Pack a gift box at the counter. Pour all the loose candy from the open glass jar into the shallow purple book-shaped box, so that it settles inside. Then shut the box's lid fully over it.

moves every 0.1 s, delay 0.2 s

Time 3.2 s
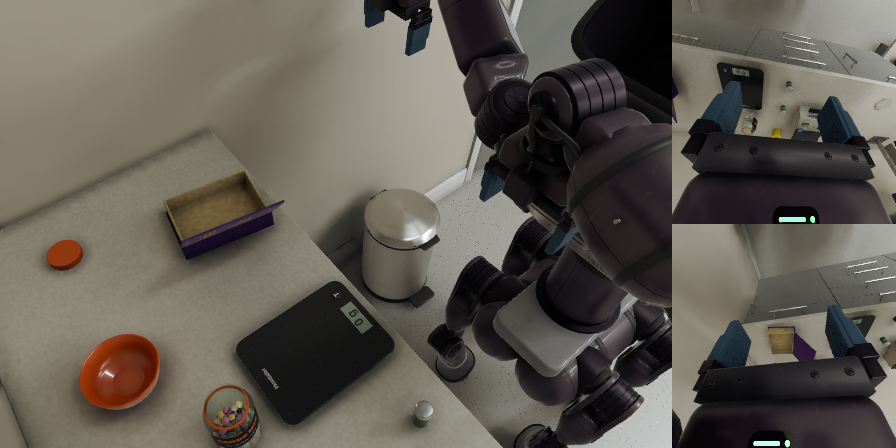C553 R526634452500600501561501421094e559629520 L559632351500600500561500420094e596608275

hold
R500501500 L501499500
R499501500e501496501 L501496501e498500501
Re501493503 L502491502499500501500e499498503
R500500500e501490504 L502487502e501494504
R500501500e499489505 L502485502e505490505
Re497488506 L501484500e508488505
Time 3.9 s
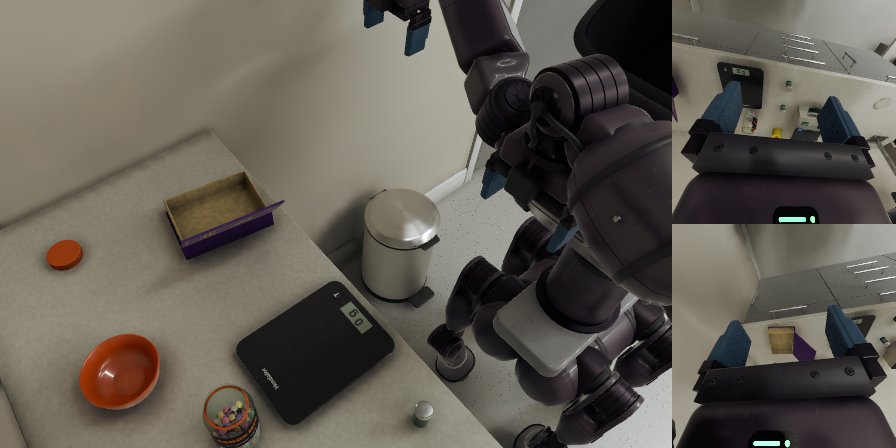C553 R525634452500600501561501421094e559628521 L559630351499600499560500420094e595608276

R499502499e495488507 L500482500500500500500e510485506
Re494488508 L501479501e512483507
Re494487508 L501478501e513481508
Re495486507 L500479500e513481508
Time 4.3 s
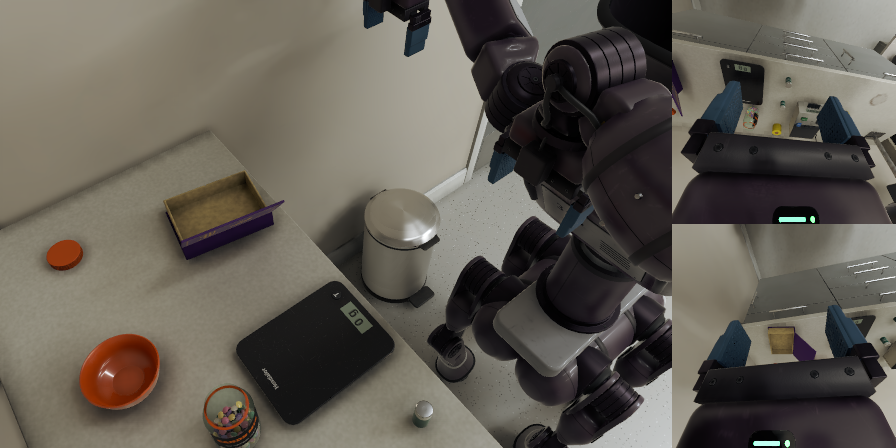C553 R525634452500600501561501421094e558624523 L560623351499600499561500420094e598603278

Re497485507 L499479499e513482508
Re498485507 L499479499e513482509
R500500501e499484506 L499479499e512483509
R501499501500500500500e500485505 L499482499e510485508
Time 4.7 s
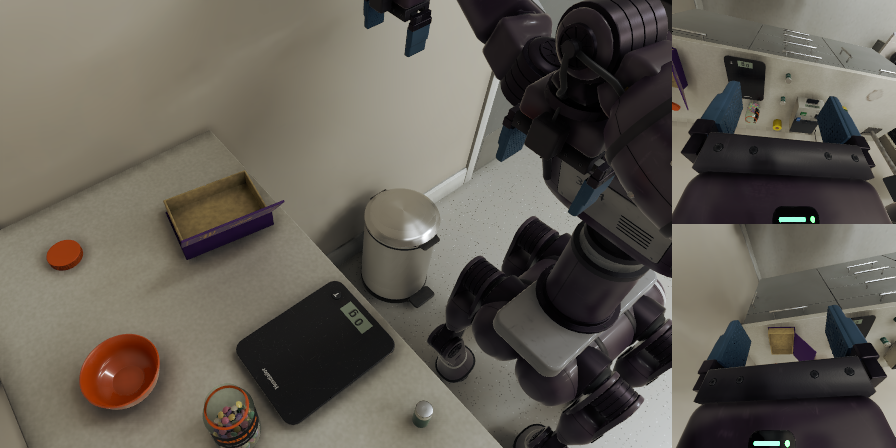C553 R526634452500600501561501421094e557618526 L560614352499600499560500420094e604595282

Re501486504 L498485499e508488506
Re501488504 L498488498e506491505
Re501490503 L498489498e504493505
R501498501e501492503 L499491499501500499500e502496503
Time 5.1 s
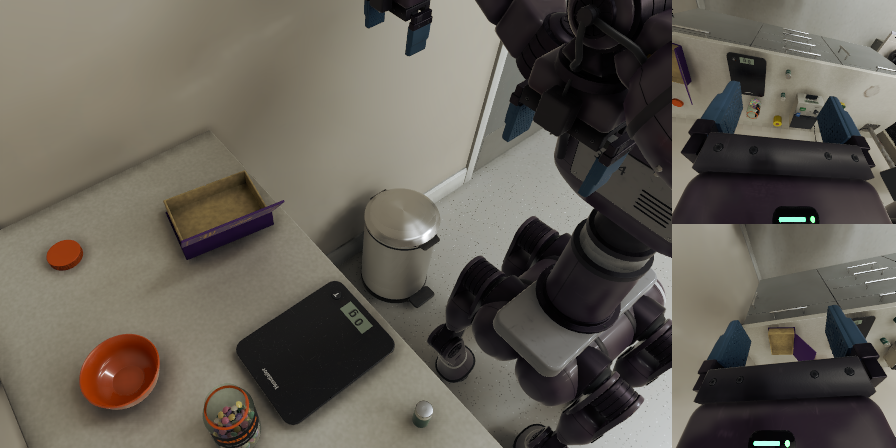C553 R526634452500600501561501421094e557612529 L560606351499600499560500420094e608589285

Re501495502 L499495499e499501502
L497499498e497503501
Le498503500
hold
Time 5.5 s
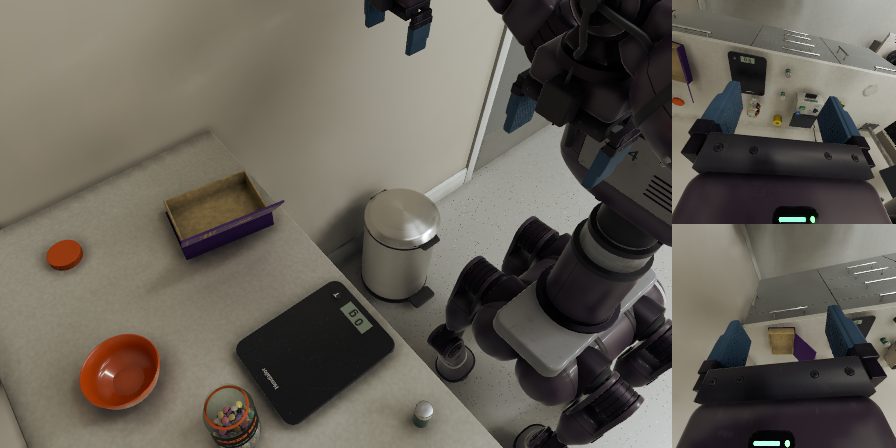C553 R526634452500600501561501421094e557609530 L559602351500600500561500420094e609587286

hold
hold
hold
hold
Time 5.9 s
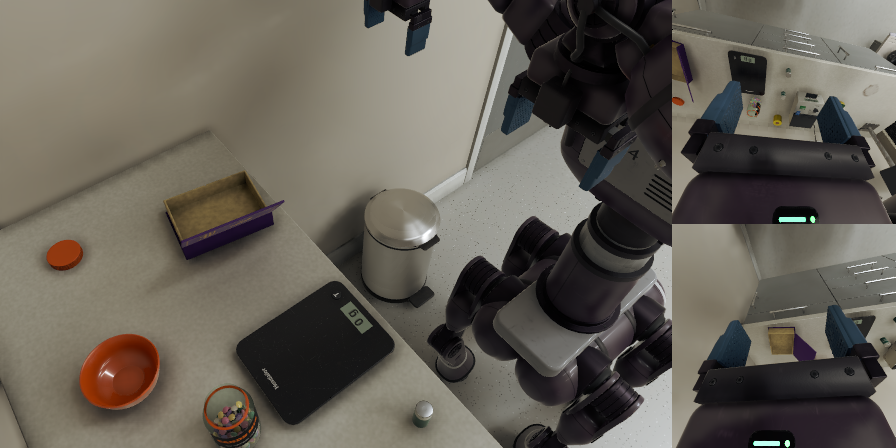C553 R526634452500600501561501421094e557608530 L559603351500600500561500420094e608588286

hold
R501499500499501500500
R500500499498502499500
R499500498497502499500e499505500
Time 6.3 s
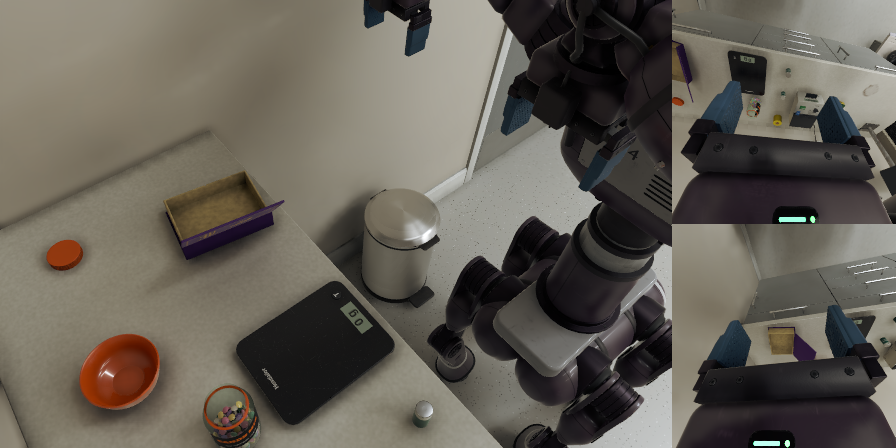C553 R526634452500600501561501421094e557608530 L559603351500600500561500420094e608588286

R499500497497502498500
R499500497496503498500
R499500496495503498500e499506501
R499500495495504497500e497508501
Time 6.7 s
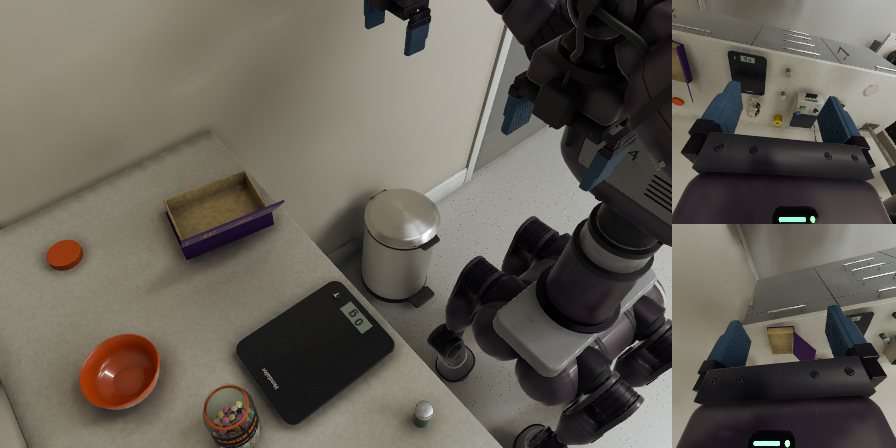C553 R526634451501600497559497419094e557610530 L559603351500600500561500420094e608588286

R499500494494504496500e496508500
R498500493494504496500e497507501
R498499494493505496500e498508501
R498499493492506495500e497509500
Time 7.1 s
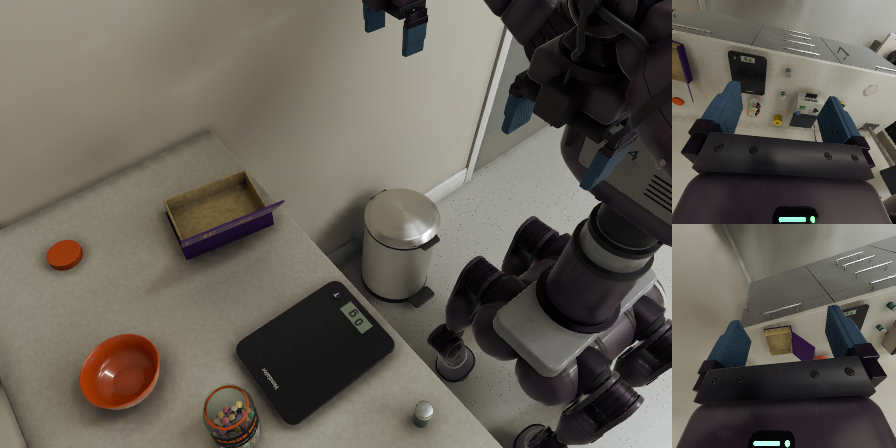C553 R525634449505599490554489417094e556612530 L559603351500600500561500420094e608588286

R497499492491506494500e497511501
R497499490491506494500e495512500
R497498490491507494500e496510500
R497497490491507493500e495510499
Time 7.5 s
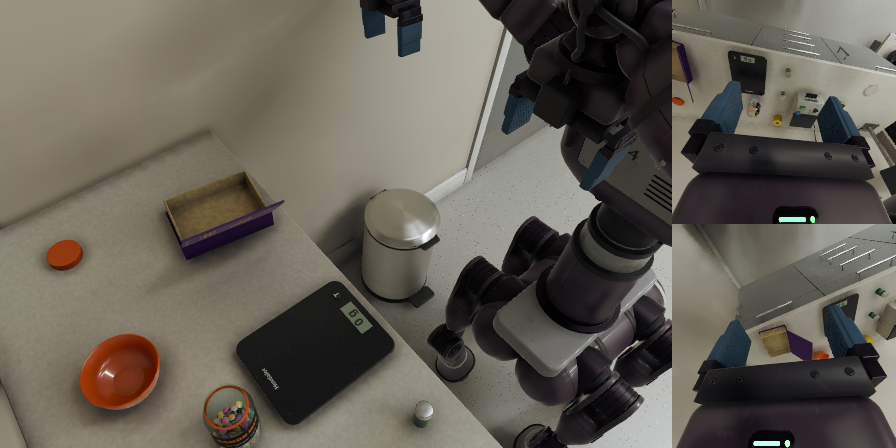C553 R524634446511597479547476415094e555616531 L559603351500600500561500420094e608588286

R496497489490507492500e494513499
R495496488490507491500e492514498
R494495487489507491500e492515498
R494494487489507490500e492513497
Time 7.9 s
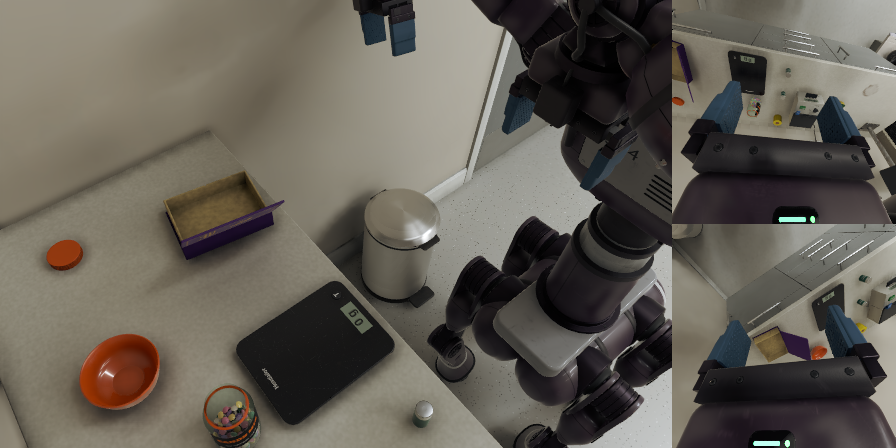C553 R523633442517592465536461415094e552620530 L559603351500600500561500420094e608588286

R494493486489508489500e492513497
R494492486490508488500e491512496
R493491485489507488500e489513494
R492490485489507487500e489516495
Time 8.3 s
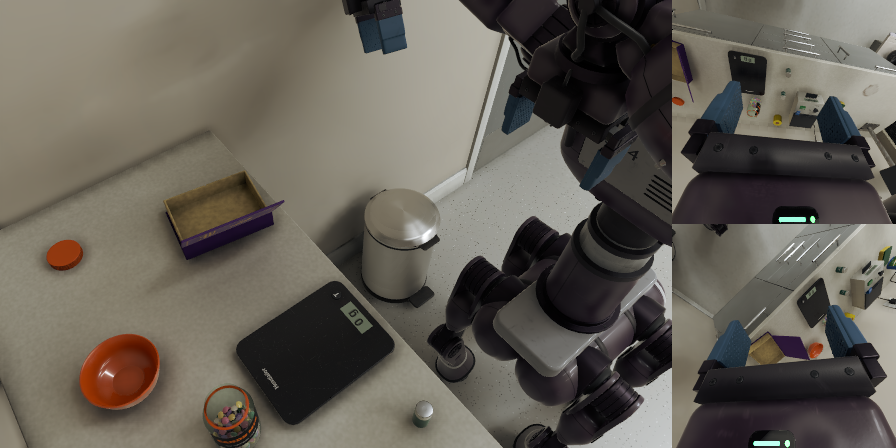C553 R521631437525583450520445419094e549626529 L559603351500600500561500420094e608588286

R491489484489507486500e488513493
R491488484490507486500e487513492
R490487483490507485500e487513492
R490486483490507485500e487514492
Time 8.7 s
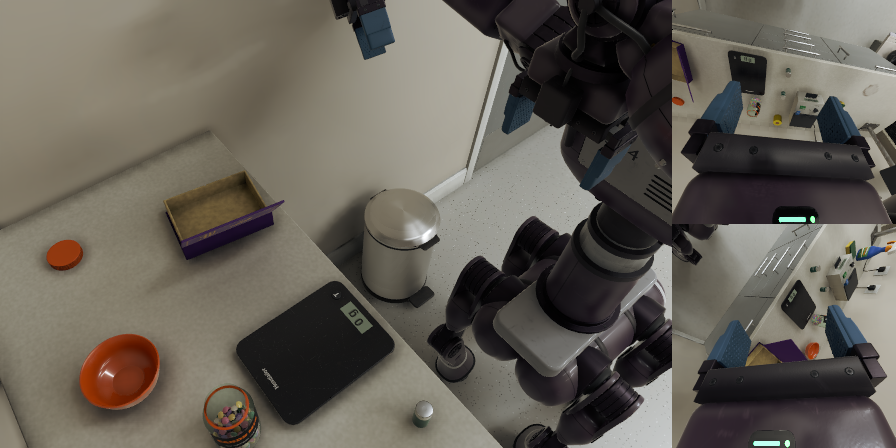C553 R517627430533569435501431427094e544631527 L559603351500600500561500420094e608588286

R489486484490506484500e486511490
R488485483491505483500e485511489 Le499501500
R487484482492505482500e485509487
R487482482492505483500e485510488
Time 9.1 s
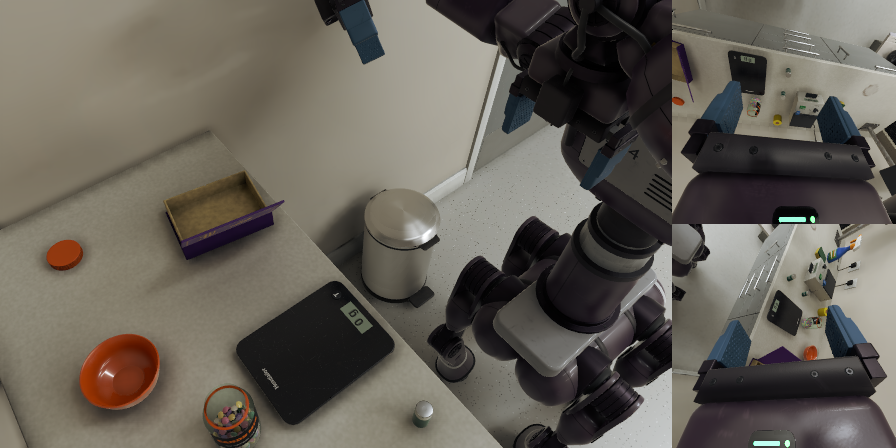C553 R513621424539551424479424438094e539636523 L559603351499600500561500420094e608588286

R488481483492504483500e485508487
R486483483493504482500e484507485
R484481481493503481500e485506486
R486481483494503481500e484505484
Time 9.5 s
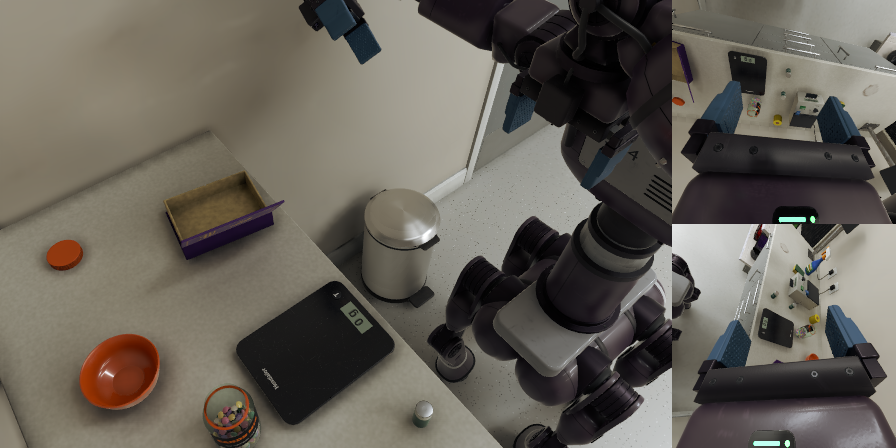C553 R509614416545532416457426449094e532639518 L559603351500600500561500420094e608588286

R486481482494503481500e485504485
R485481480495502482500e485502484
R486483480496501482500e485501484
R487483480496500483500
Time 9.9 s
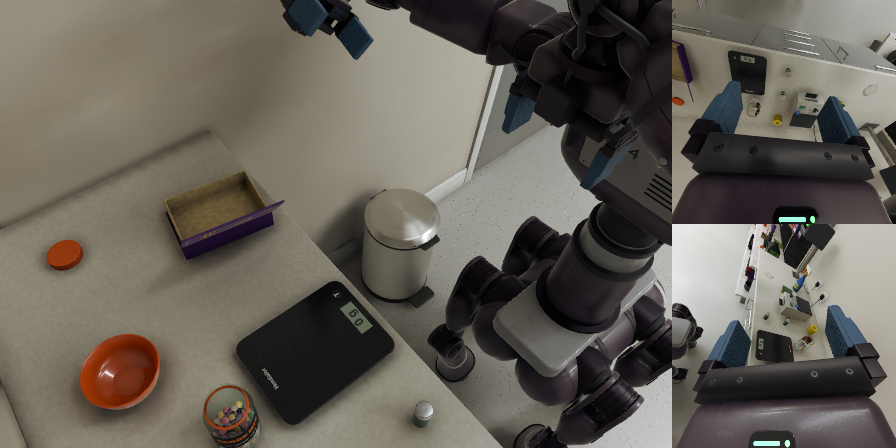C553 R502606409547512413437436457094e526640512 L559603351499600500561500420094e608588286

R487488479496500483500
R487491476497500484500e487498484
R489495474498500485500e488495484
R493500473498500488500e489493485
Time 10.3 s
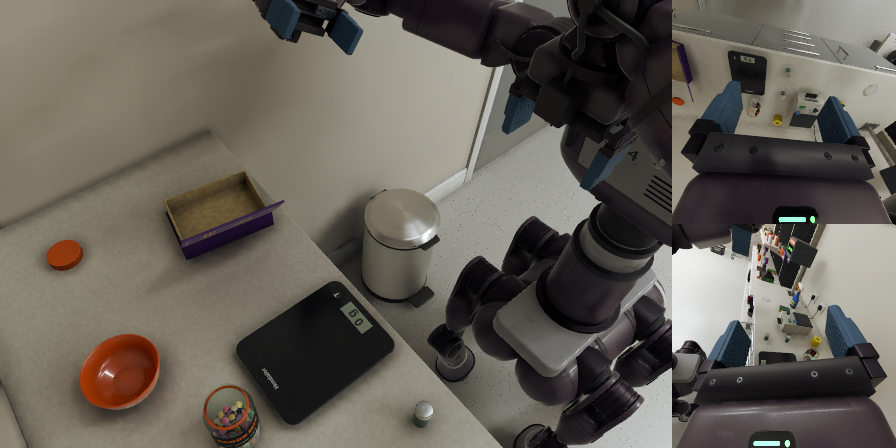C553 R497600400548496412423451460094e520641505 L559603351500600500561500420094e608588286

R495505473499499490500e490495486
R495511473500500491500e491495487
R495513474500500492500e492494488
R498515476500501493500e494494491
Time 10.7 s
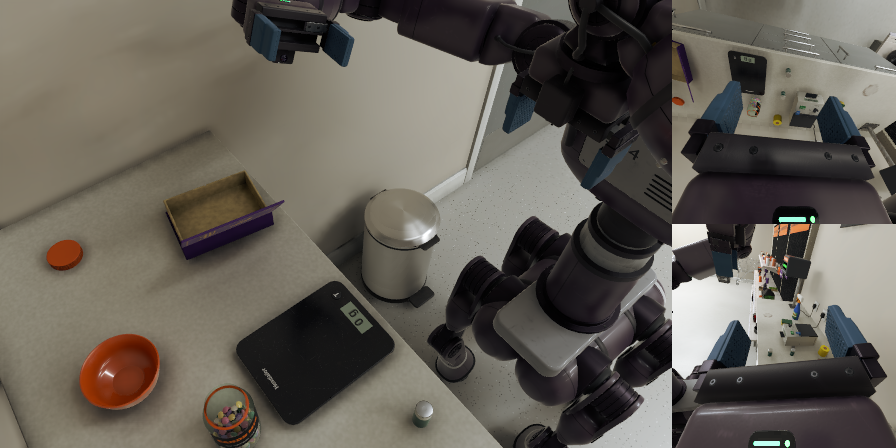C553 R494599390547485413415465460094e515639498 L559603351500600500561500420094e608588286

R499515477501501494500e493494489
R498517477502501494500e494494490
R498517479502501495500e495494492
R499517481502502495500e495493491
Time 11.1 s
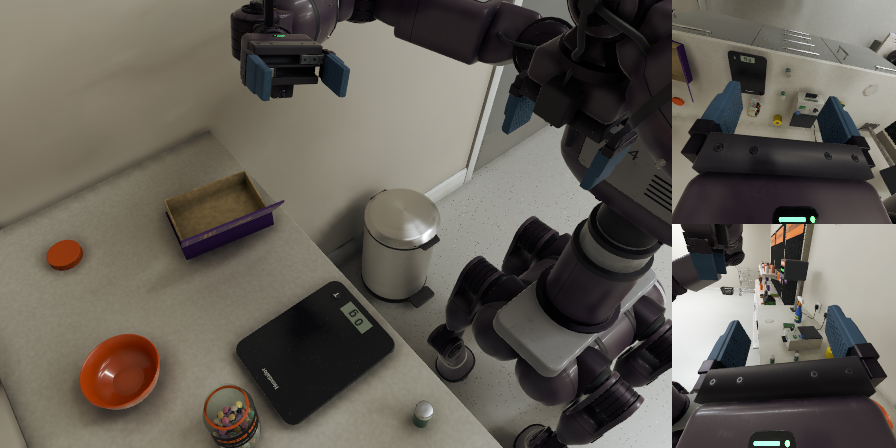C553 R493605379545481413412474460094e512636493 L559603351500600500561500420094e608588286

R499516483503502495500e496494493
R498516483503502496500e496494493
R498516485503502496500e496494492
R498516486503503497500e497493494
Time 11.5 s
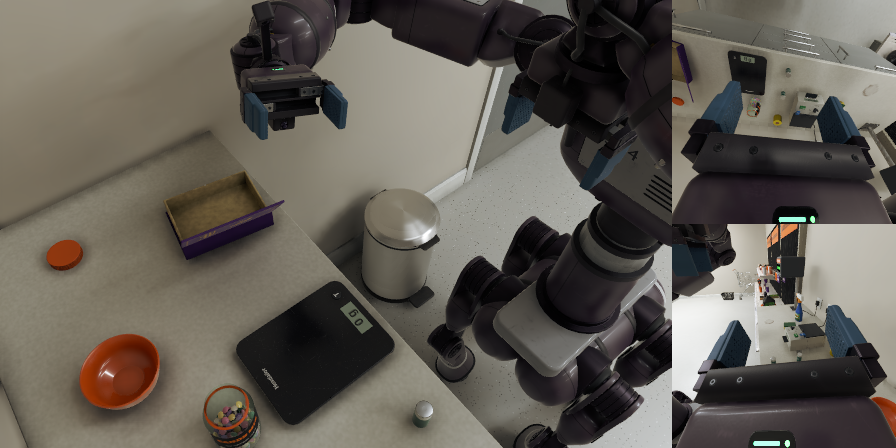C553 R492612371542480412410482461094e510634490 L559603351500600500561500420094e608588286

R498515488503503497500e497494493
R498515489504502497500e497495494
R497513490503502497500e498494495
R498513491503502498500e498495496
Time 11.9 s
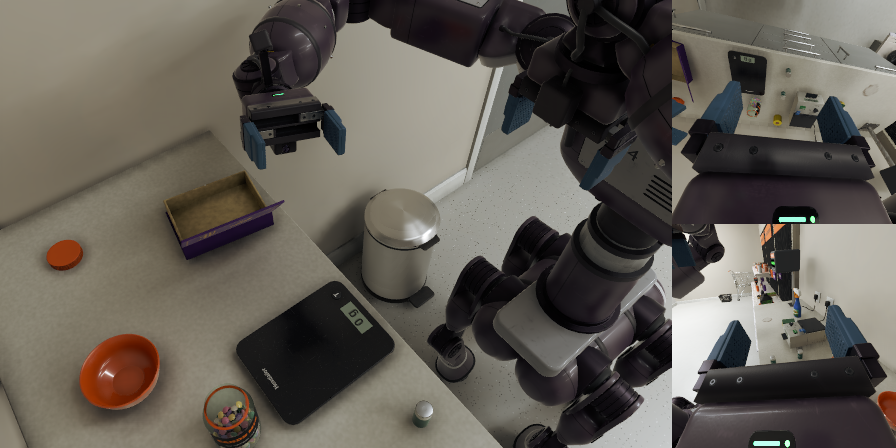C553 R491618365538481409408488464094e508632487 L559603351500600500561500420094e608588286

R499511493503502498500e499495497
R499511494503502498500e499497498
R498509494502502498500e499496497
R498509495502502499500e499497498
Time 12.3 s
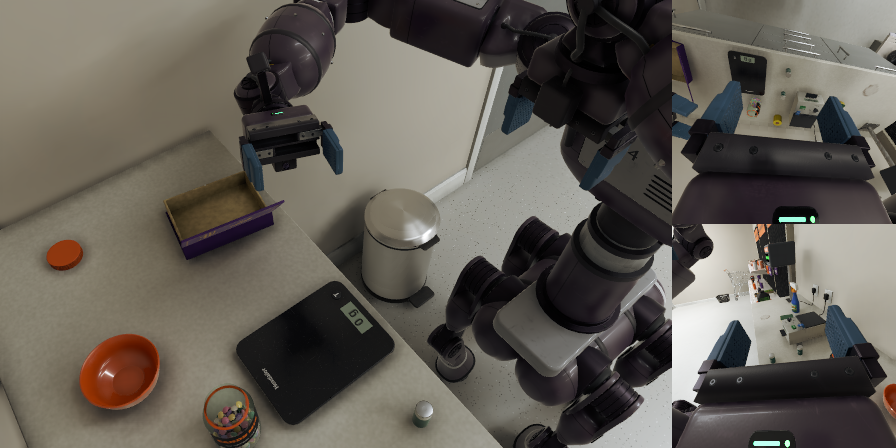C553 R490623362535484408406492466094e507630485 L559603351500600500561500420094e608588286

R499507496502501499500e499496498
R500506498502501499500e499499498
R499504498e500498499
R499503499
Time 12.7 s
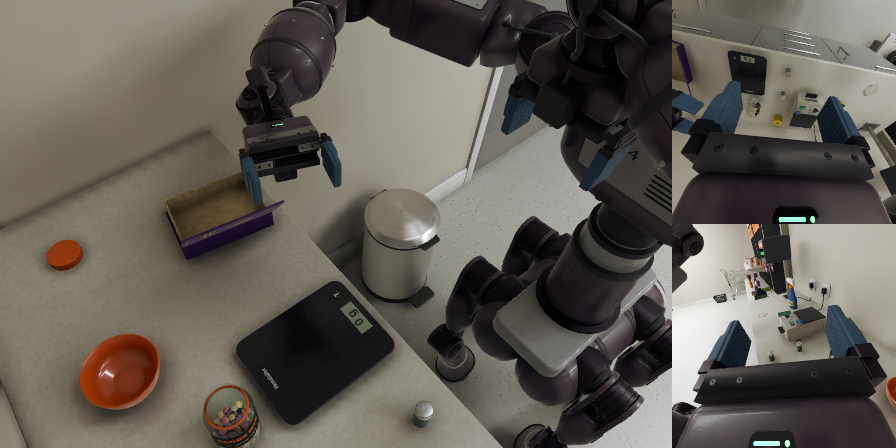C553 R490627360533486407406496468094e507629484 L559603351500600500561500420094e608588286

hold
hold
hold
hold
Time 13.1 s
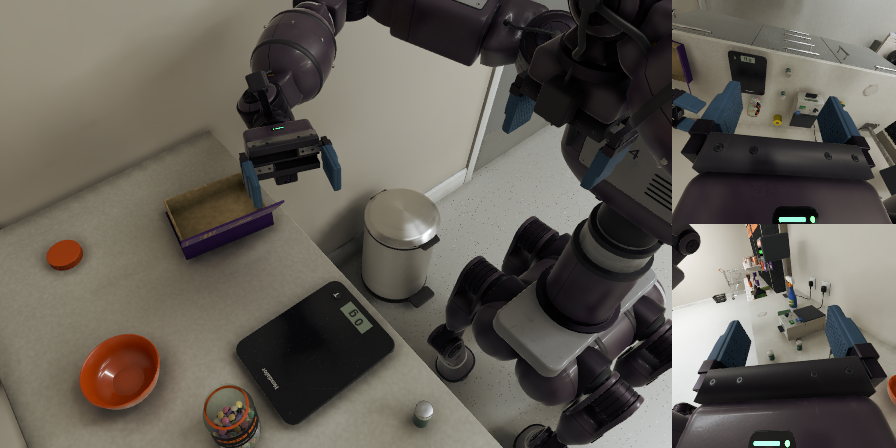C553 R490628359532487406405496468094e507628483 L559603351500600500561500420094e608588286

hold
hold
R500501499501501500500
R499502495501504499500
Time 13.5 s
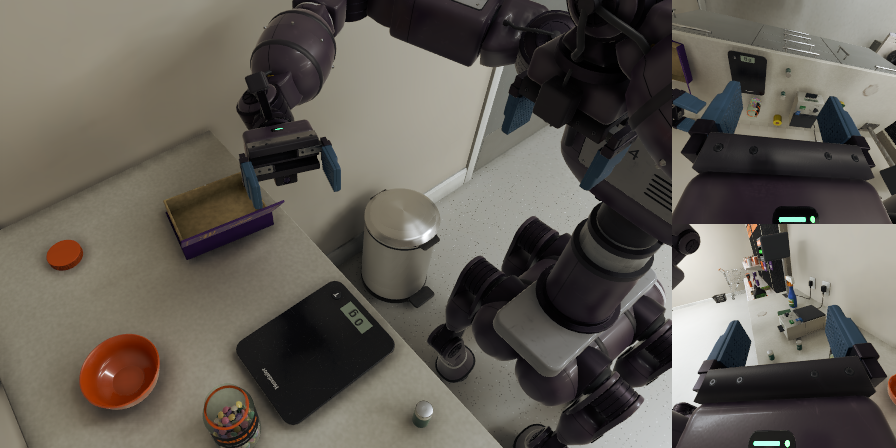C553 R490628359532487406405496468094e507628483 L559603351500600500561500420094e608588286

R498503490502507498500
R498505485503511497500
R497507481504514497500
R497510477505517496500
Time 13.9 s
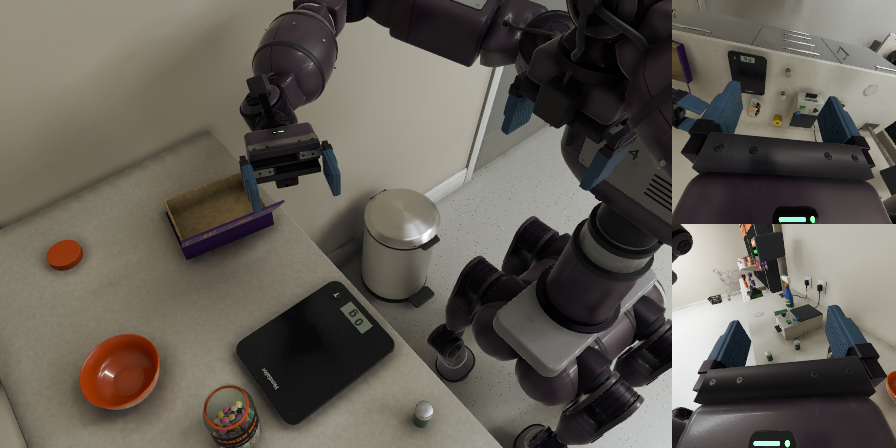C553 R489629357527488405404498473094e506629483 L559603351500600500561500420094e608588286

R497512475505519496500
R497513474506519495500
R497515474506519495500
R498515474506519496500
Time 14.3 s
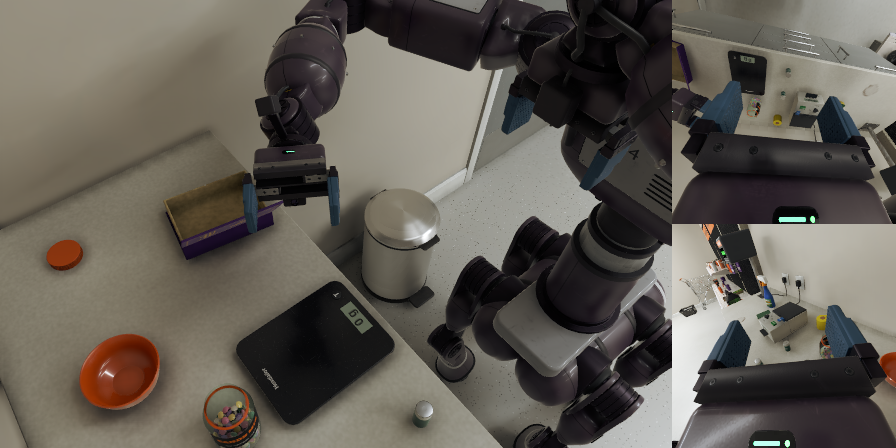C553 R488632348505493400400503495094e505634479 L559603351500600500561500420094e608588286

R498516475505520496500e496547468
R498515475505520495500e497545463
R498517476505520495500e499540460
R498517476505519496500e500532458
